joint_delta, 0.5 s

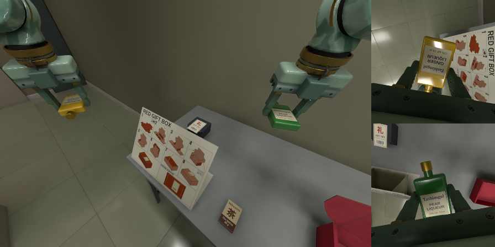R joints 140 61 -105 119 152 -121 118, 395 -289 410, 14 -3 -99, -34 -94 -2, 58. L joints 136 49 -110 97 147 -116 103, 489 286 416, 13 6 -99, 34 -94 -1, 58. Torso joints 337. Base. Camera 148 -11 603, 76 -7 -65, -9 -100 0

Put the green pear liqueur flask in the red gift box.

R506512499507504495500490 L508498499509505499511490 B472485457
